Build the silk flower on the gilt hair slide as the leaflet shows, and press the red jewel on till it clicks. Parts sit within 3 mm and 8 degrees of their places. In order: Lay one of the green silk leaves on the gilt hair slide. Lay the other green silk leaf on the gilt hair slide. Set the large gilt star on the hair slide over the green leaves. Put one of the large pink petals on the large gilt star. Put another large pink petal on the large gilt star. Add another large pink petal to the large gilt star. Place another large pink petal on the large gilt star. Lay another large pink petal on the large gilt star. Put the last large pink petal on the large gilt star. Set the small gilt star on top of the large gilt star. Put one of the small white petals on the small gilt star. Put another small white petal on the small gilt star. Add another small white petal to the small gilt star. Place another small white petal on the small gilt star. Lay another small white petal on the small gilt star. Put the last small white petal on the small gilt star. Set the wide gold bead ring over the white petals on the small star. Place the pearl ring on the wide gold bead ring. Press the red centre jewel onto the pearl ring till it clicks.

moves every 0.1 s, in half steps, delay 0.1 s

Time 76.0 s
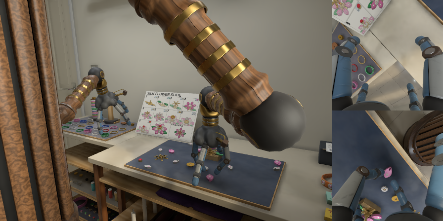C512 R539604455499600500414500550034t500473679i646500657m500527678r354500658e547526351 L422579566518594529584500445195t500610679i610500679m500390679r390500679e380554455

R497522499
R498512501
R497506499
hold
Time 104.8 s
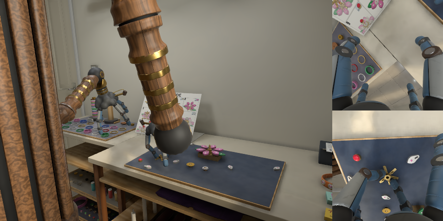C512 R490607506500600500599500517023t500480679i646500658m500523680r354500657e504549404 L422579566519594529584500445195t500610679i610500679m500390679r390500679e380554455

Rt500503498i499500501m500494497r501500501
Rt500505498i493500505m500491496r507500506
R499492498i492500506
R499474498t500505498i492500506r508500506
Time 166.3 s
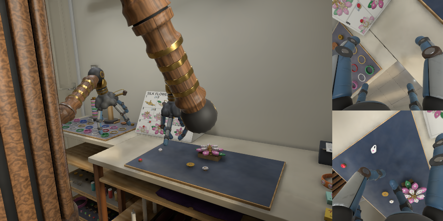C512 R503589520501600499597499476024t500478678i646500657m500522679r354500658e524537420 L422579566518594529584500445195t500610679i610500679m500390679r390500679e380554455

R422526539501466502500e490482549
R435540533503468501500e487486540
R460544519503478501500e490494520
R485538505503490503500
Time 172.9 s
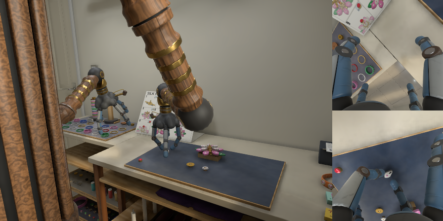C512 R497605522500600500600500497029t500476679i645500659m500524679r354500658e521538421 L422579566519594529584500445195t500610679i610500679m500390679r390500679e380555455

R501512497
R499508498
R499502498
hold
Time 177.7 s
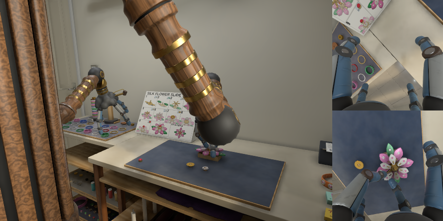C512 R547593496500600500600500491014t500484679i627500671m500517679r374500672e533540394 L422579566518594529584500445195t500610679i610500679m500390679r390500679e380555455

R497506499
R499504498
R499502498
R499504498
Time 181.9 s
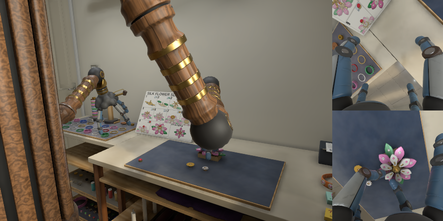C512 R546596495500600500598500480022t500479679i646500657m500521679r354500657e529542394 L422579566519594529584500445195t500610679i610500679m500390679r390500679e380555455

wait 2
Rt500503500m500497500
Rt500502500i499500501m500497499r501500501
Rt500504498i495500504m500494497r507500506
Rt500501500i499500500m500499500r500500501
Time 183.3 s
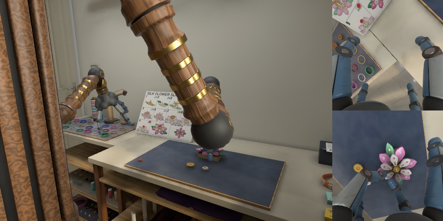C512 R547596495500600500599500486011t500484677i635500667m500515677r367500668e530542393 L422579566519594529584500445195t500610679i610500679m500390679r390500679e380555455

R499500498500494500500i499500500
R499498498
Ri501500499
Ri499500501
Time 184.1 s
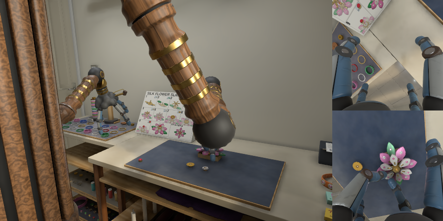C512 R547596495500600500599500489010t500484678i632500669m500515677r369500669e530541393 L422579566519594529584500445195t500610679i610500679m500390679r390500679e380555455

Ri500500499
hold
Ri499500500
hold
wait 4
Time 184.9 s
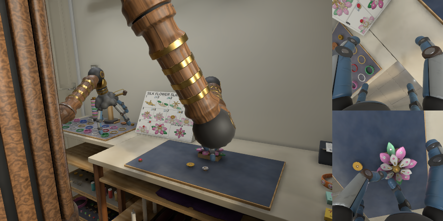C512 R547596495500600500599500489010t500484678i631500668m500514677r368500669e530541393 L422579566519594529584500445195t500610679i610500679m500390679r390500679e380555455

Ri502500499r498500499
Rt500498501i507500496m500503501r493500494
Rt500495501i510500493m500506501r488500490
Rt500495501i511500492m500507502r488500490
Ri509500493
hold
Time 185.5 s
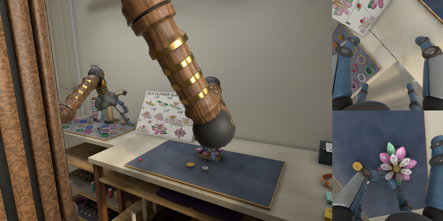C512 R547596495500600500599500489020t500480679i643500661m500520678r357500660e530541393 L422579566518594529584500445195t500610679i610500679m500390679r390500679e380555455

R499490498m500501500
R499478498e513492502
R495472497502510499500e508496504
R488474495500526500500e491504505
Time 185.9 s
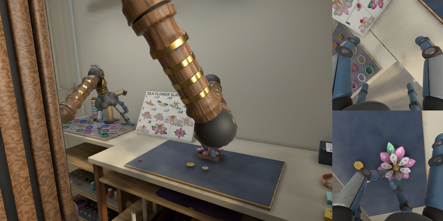C512 R547593495500600500599500488022t500479679i646500658m500521679r355500658e531541393 L422579566519594529584500445195t500610679i610500679m500390679r390500679e380554455

R477482493500546500500e471514507
R468492491500566500500e452522507
R467498489499564498500e452522507
R476500491499548498500
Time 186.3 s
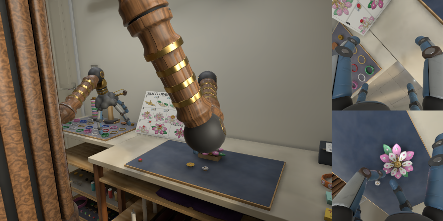C512 R541590493500600500584500446022t500479679i646500658m500521679r355500658e522545394 L422579566518594529584500445195t500610679i610500679m500390679r390500679e380555455

R487500493500528500500
R495500497498510501500
hold
hold
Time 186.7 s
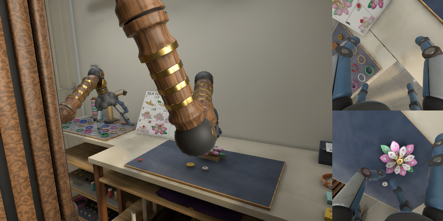C512 R539590493500600500576500435022t500479679i646500658m500521679r355500658e519547394 L422579566519594529584500445195t500610679i610500679m500390679r390500679e380555455

hold
hold
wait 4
R499504498502492499500t500498500m500502500
R501510497502482499500
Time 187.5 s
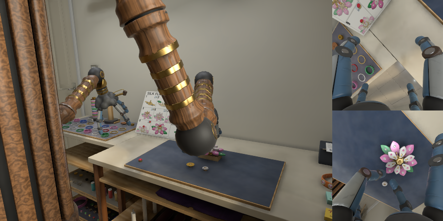C512 R540590493500600500577500436022t500479679i646500658m500521679r355500658e519547394 L422579566519594529584500445195t500610679i610500679m500390679r390500679e380555455

R501512497500484500500
R501516497500490500500
R499520498500494500500
R499522498
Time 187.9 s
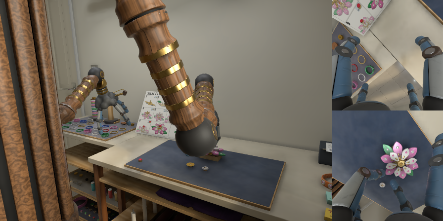C512 R540593493500600500583500444026t500477679i646500658m500523679r355500658e519547393 L422579566519594529584500445195t500610679i610500679m500390679r390500679e380555455

R499520498
R499514498
R499508498e506498498
R499504498
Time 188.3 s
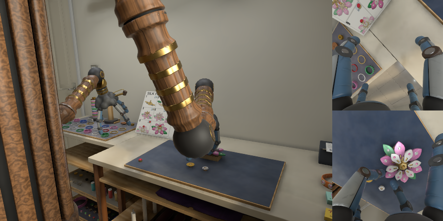C512 R540598493500600500583500445026t500477679i646500658m500523679r355500658e517547393 L422579566519594529584500445195t500610679i610500679m500390679r390500679e380555455

hold
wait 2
Rt500501500m500499500
Rt500504498i498500501m500495497r503500502
Rt500502500i500500499m500498500r499500500
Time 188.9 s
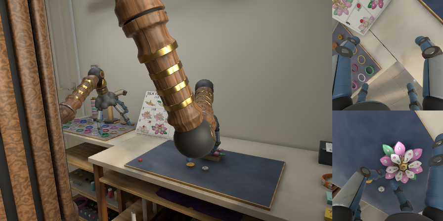C512 R540599493500600500583500445025t500478679i646500658m500523679r355500658e518547392 L422579566519594529584500445195t500610679i610500679m500390679r390500679e380555455

Rt500501499i500500499m500498499r499500500
Rt500502499i501500499m500497499r503500503
Rt500501501i505500495m500500501r500500499
Rt500500501i505500495m500499500r500500499
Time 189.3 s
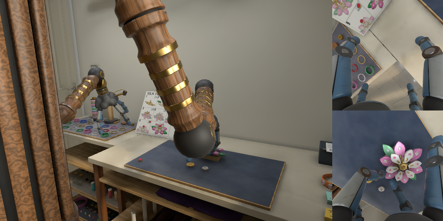C512 R540599493500600500583500445019t500481677i640500663m500519677r357500660e518547392 L422579566519594529584500445195t500610679i610500679m500390679r390500679e380555455

Rt500502500i502500498m500497499r499500499
Rt500501500i506500495m500500501r495500495
Rt500503498i504500496m500496498r497500497
Rt500503499i501500499r499500499
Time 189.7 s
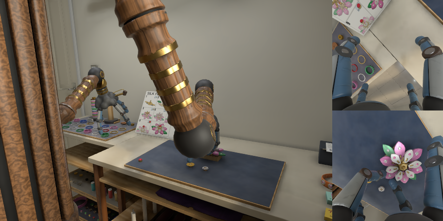C512 R540599493500600500583500445017t500482678i642500661m500519678r360500663e518547392 L422579566519594529584500445195t500610679i610500679m500390679r390500679e380555455

R501498497t500502499i496500503r501500501
Ri492500506m500499500
hold
R499500498i494500504r500500499
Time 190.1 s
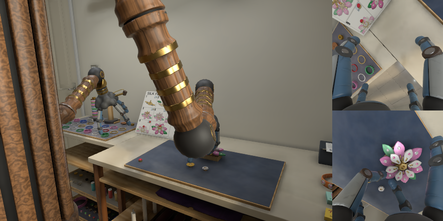C512 R540599493500600500583500445013t500484677i636500665m500516677r362500664e518547392 L422579566519594529584500445195t500610679i610500679m500390679r390500679e380555455

Ri496500503r501500500
Ri497500502
Rr505500504
hold
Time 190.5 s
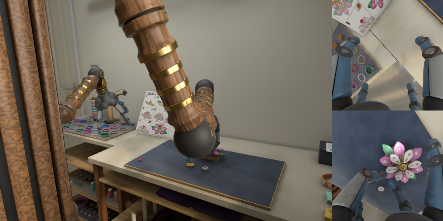C512 R540599493500600500583500445013t500484677i632500668m500516677r363500665e518547392 L422579566519594529584500445195t500610679i610500679m500390679r390500679e380555455

hold
Rr501500501
Rr499500499
Rr498500498
Rr498500498
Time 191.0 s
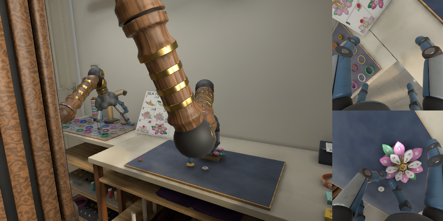C512 R540599493500600500583500445013t500484677i632500668m500516677r367500668e518547392 L422579566519594529584500445195t500610679i610500679m500390679r390500679e380555455

Rr501500500
Rr502500501
hold
hold
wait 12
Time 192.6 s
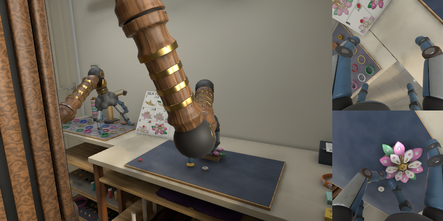C512 R540599493500600500583500445013t500484677i632500668m500516677r368500668e518547392 L422579566519594529584500445195t500610679i610500679m500390679r390500679e380555455

hold
hold
Ri501500499
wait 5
Rr499500500
Rt500499500i502500499m500501500r497500498
Rt500496501i508500495m500503501r492500494
Rt500494502i511500492m500506502r488500491
Ri510500492r489500491
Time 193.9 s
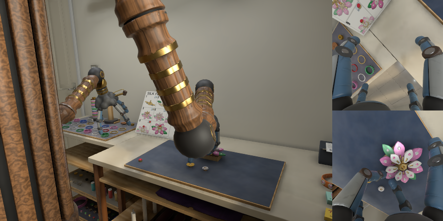C512 R540599493500600500583500445016t500482678i638500664m500518677r363500665e518547392 L422579566519594529584500445195t500610679i610500679m500390679r390500679e380555455

hold
R499498498t500499500i505500496
R499488498r499500499
R499476498i503500497
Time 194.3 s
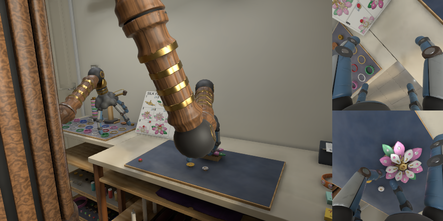C512 R540598493500600500583500445024t500478679i645500658m500522679r354500657e518547392 L422579566519594529584500445195t500610679i610500679m500390679r390500679e380555455

R499478498i501500499
hold
hold
R492492494500494500500t500501500m500499500
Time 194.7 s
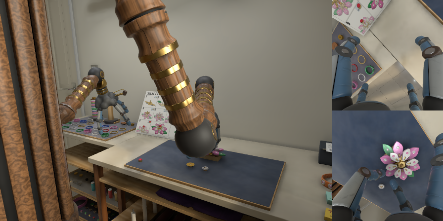C512 R540595493500600500583500445024t500478679i646500657m500522679r354500657e519547393 L422579566519594529584500445195t500610679i610500679m500390679r390500679e380555455

R481484487500486500500
R462488474500468500500e483508480
R446496463500452500500e469514470
R444504461500452500500e455516470
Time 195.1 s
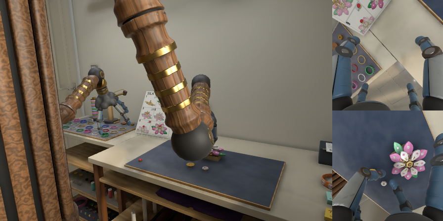C512 R533593488500600501594500466023t500479679i646500657m500521679r354500657e513549388 L422579566519594529584500445195t500610679i610500679m500390679r390500679e380555455

R449508466498456501500e451516478
R458512473498460501500e478506478
R471520482498472501500e503500478
R487524485498484501500
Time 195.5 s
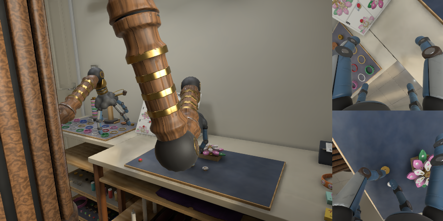C512 R524596482500600501600500495023t500479679i646500657m500521679r354500657e507551382 L422579566519594529584500445195t500610679i610500679m500390679r390500679e380554455

R495514491498492501500
hold
hold
hold
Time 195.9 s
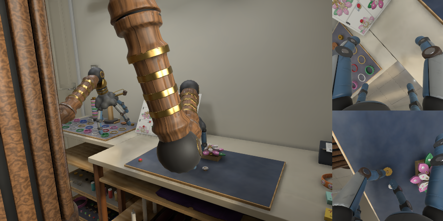C512 R523598481500600500600500498023t500479679i646500657m500521679r354500657e507551381 L422579566519594529584500445195t500610679i610500679m500390679r390500679e380554455

hold
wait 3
R499502498
R499514498
R499526498
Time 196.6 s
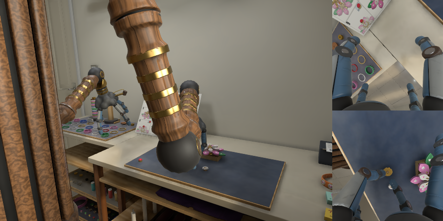C512 R523599481500600500600500498023t500479679i646500657m500521679r354500657e507551381 L422579566519594529584500445195t500610679i610500679m500390679r390500679e380554455

R499528498
R499522496
R499514498
R499506498
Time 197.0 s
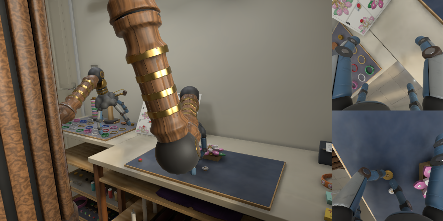C512 R523604481500600500600500498023t500479679i646500657m500521679r354500657e506551380 L422579566519594529584500445195t500610679i610500679m500390679r390500679e380554455

hold
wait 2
Rt500505500m500495500
hold
Rt500505500m500495500
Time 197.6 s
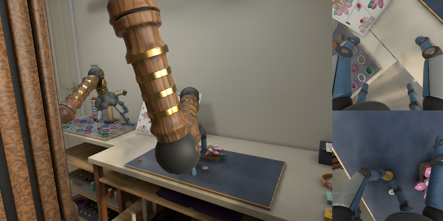C512 R523605481500600500600500498021t500480679i646500657m500521679r354500657e506551380 L422579566519594529584500445195t500610679i610500679m500390679r390500679e380554455

Rt500505500m500494500
Rt500503498i498500501m500495497r501500501
Rt500504497i494500505m500493496r506500505
Ri492500506r508500506
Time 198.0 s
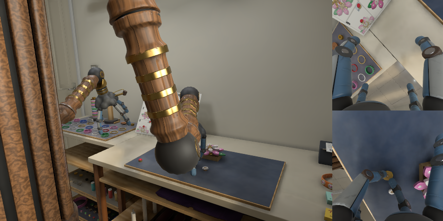C512 R523605481500600500600500498015t500483680i646500658m500518680r354500657e506551380 L422579566519594529584500445195t500610679i610500679m500390679r390500679e380554455

Ri492500506r508500506
Ri492500506r508500506
Ri493500505
Ri494500504r506500504
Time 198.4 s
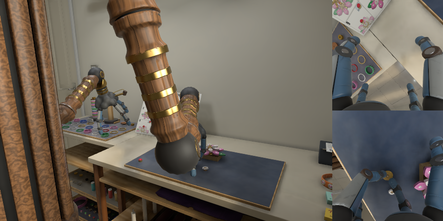C512 R523605481500600500600500498015t500482679i636500665m501517679r364500665e506551380 L422579566519594529584500445195t500610679i610500679m500390679r390500679e380554455

R499488498i494500504r506500504
R499468498i494500504r506500504
R505450503500502500500r505500503
R516440512r504500502e545486523
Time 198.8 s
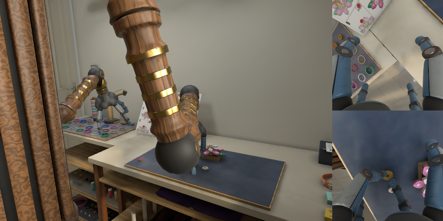C512 R523602481500600500600500498014t500483679i629500670m500517679r370500669e506551381 L422579566519594529584500445195t500610679i610500679m500390679r390500679e380554455

R523436520500502500500e579476525
R538448532500504500500r501500501e599464534
R554464546500504500500e602454543
R566478557502504499500e585454551
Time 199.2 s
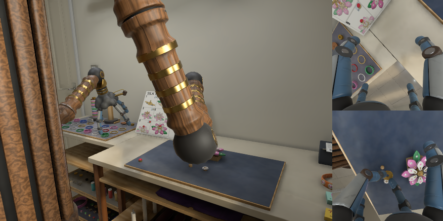C512 R530588488500600499600500495014t500483679i627500671m500517679r374500671e526544389 L422579566518594529584500445195t500610679i610500679m500390679r390500679e380554455

R573490565503506501500e570456555
R570498562503506501500e555460554
R554506546502504499500e536470539
R533510525e519482521
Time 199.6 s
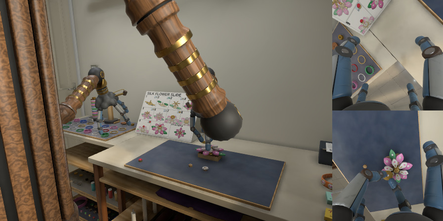C512 R544586500500600499600500492014t500483679i627500671m500517679r374500672e537537399 L422579566518594529584500446195t500610679i610500679m500390679r390500679e380555455

R513504508504502499500
hold
R499500498502500499500
hold
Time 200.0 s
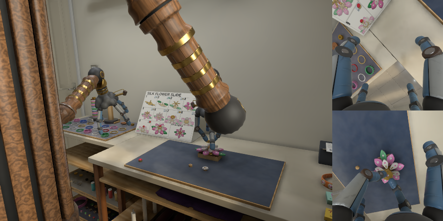C512 R548587504500600500600500490014t500483679i627500671m500517679r374500672e539534401 L422579566518594529584500445195t500610679i610500679m500390679r390500679e380554455

hold
hold
hold
hold
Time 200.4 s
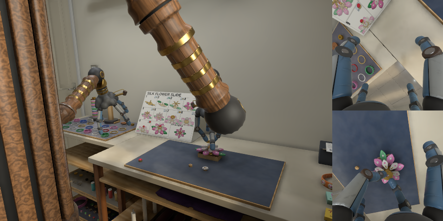C512 R548588504500600500600500491014t500483679i627500671m500517679r374500672e539534401 L422579566519594529584500445195t500610679i610500679m500390679r390500679e380554455

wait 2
R499498498
hold
R499502498
R499506498
R499508496
R499510496
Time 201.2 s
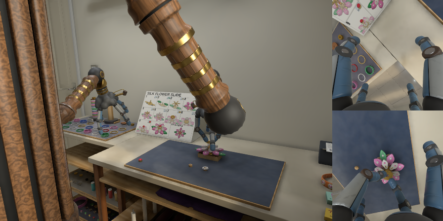C512 R548589504500600500600500491014t500483679i627500671m500517679r374500672e539535401 L422579566518594529584500445195t500610679i610500679m500390679r390500679e380554455

R499510498
R499510498
R499510498
R499510498
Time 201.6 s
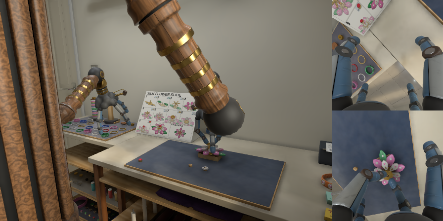C512 R549591504500600500600500491014t500483679i627500671m500517679r374500672e538535401 L422579566519594529584500445195t500610679i610500679m500390679r390500679e380554455

R497508499
R497508499
R499506498
hold
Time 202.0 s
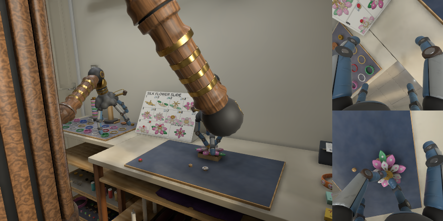C512 R549593504500600500600500491014t500483679i627500671m500517679r374500672e537536401 L422579566518594529584500445195t500610679i610500679m500390679r390500679e380554455

hold
hold
Rt500502498i503500499m500496497r497500498
Rt500498499i511500493m500501498r489500493
Rt500495500i516500489m500505500r482500487
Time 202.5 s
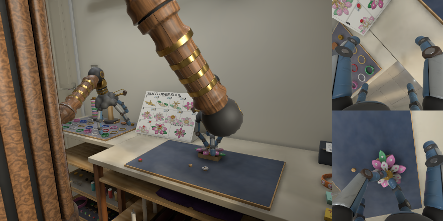C512 R549594504500600500600500491014t500482679i629500671m500517679r373500671e537536401 L422579566518594529584500445195t500610679i610500679m500390679r390500679e380554455

Rt500495501i513500490m500507501r483500488
Ri510500492
hold
R497488499t500499500i505500496m500501500
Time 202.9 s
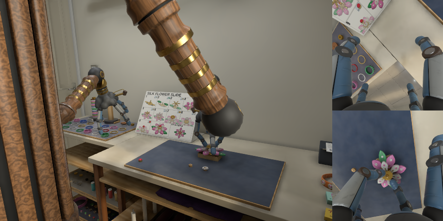C512 R549594504500600500600500491026t500477679i644500660m500523679r354500658e537536401 L422579566518594529584500445195t500610679i610500679m500390679r390500679e380554455

R497476499i502500498
R499478498i501500499
R499490498
hold
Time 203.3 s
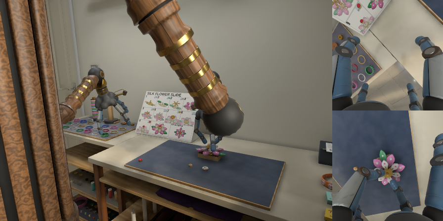C512 R548590504500600500600500491027t500477679i646500658m500523679r354500658e538536401 L422579566519594529584500445195t500610679i610500679m500390679r390500679e380554455

hold
R497488490500496500500t500504500m500496500
R492480475500490500500t500505500m500495500e507500483
R486484448500476500500t500505500m500495500e499508456
R481494422500464500500t500503499i499500501m500496498r501500501e483520434
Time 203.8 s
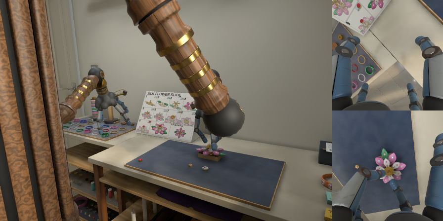C512 R548588500500600500600500497020t500481679i646500658m500520679r354500658e538537395 L422579566519594529584500445195t500610679i610500679m500390679r390500679e380554455

R479500414500462500500t500502500i500500499m500498500r500500499e467528431
R478502419498462501500t500502499i499500501m500496499r501500501
R478508425496464501500t500504498i495500504m500495498r505500504e490508434
R481524428498464501500t500500501i501500499m500500501r499500499e529482426
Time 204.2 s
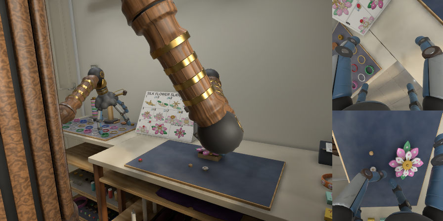C512 R544588484501600502597499523014t500483679i645500658m500517679r355500658e532542382 L422579566519594529584500445195t500610679i610500679m500390679r390500679e380555455

R483538432496464501500t500499501i501500499m500502501r499500499e545470425
R489542451496474501500e527480454
R495538478498486501500e507492481
R498524492e501498497
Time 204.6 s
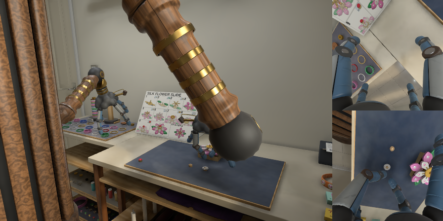C512 R540595471501600501589499546014t500483679i646500658m500517679r355500658e537538367 L422579566519594529584500445195t500610679i610500679m500390679r390500679e380555455

hold
hold
hold
hold
